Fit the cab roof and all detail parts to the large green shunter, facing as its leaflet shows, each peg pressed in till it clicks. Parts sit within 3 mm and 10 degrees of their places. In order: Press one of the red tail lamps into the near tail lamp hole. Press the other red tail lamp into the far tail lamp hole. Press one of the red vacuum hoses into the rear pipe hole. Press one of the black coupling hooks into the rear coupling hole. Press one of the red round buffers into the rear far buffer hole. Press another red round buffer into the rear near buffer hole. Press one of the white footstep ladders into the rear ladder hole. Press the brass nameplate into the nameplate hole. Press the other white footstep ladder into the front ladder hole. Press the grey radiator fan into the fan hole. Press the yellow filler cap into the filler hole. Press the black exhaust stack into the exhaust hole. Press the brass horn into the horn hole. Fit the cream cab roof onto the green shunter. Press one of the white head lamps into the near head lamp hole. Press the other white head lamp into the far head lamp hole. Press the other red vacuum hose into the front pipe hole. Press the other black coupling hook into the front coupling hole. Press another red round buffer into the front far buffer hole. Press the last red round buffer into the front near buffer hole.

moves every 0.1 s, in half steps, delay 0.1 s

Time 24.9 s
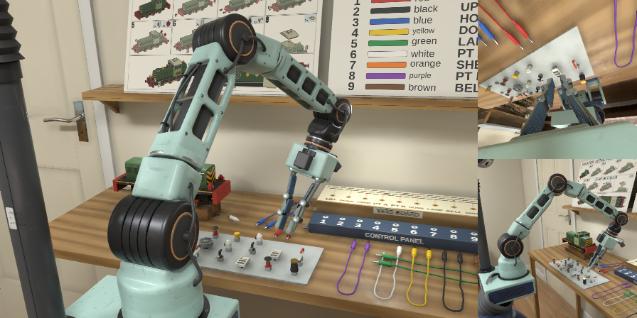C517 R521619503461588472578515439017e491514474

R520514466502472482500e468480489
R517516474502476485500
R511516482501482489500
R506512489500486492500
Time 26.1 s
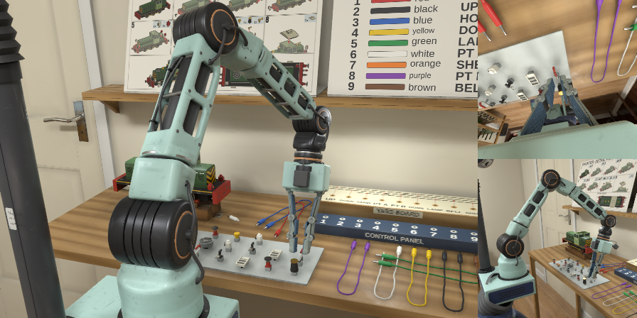C517 R527628494486593467592500461017e484510472

R499512499
hold
hold
R500500500500500500483
hold
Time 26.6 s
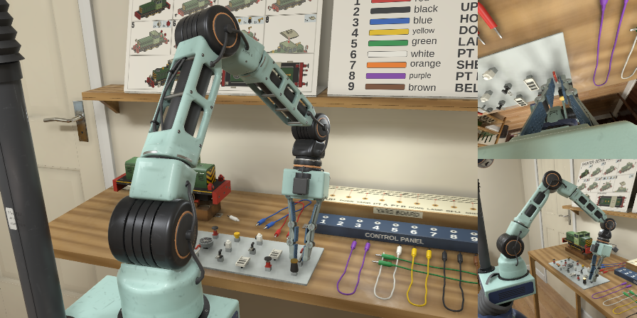C517 R526631494486593467592500461017e484511473

hold
hold
hold
hold
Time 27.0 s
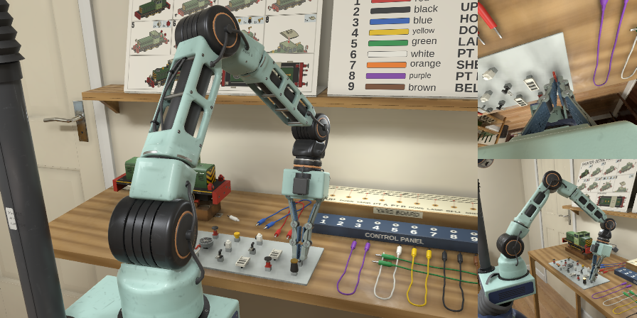C517 R526632494486593467592500461004e484511473

hold
hold
R500494500
R501488501
R501482501
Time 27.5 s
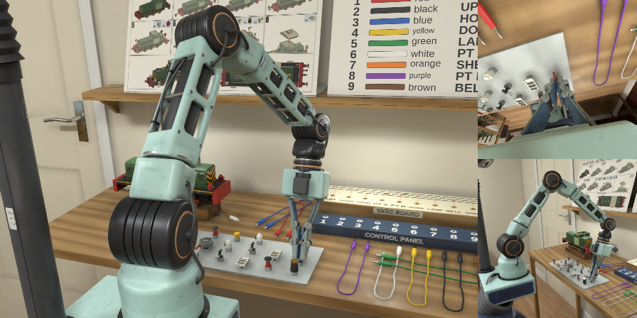C517 R526631494486593467592500461003e484511473

R500478500
R500484500
R500494500
hold
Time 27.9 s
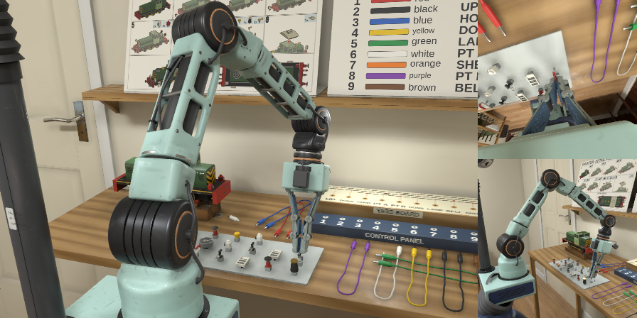C517 R526627494486594467592500461003e483509471

hold
R497492508508494503500
R494482517515488508500
R490480525522482510500
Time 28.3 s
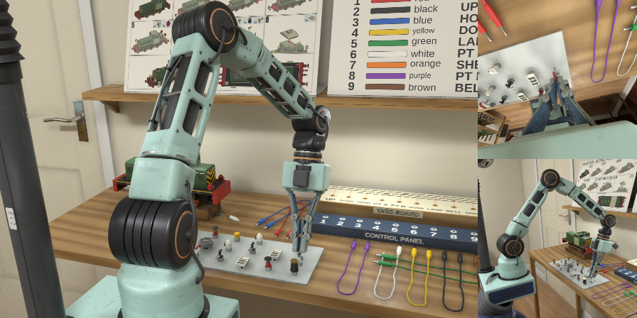C517 R526626495486594470593503464003e484507469

R486484535526480511500
R483486540528480513500
R482490543531480513500
R482494546531478513500
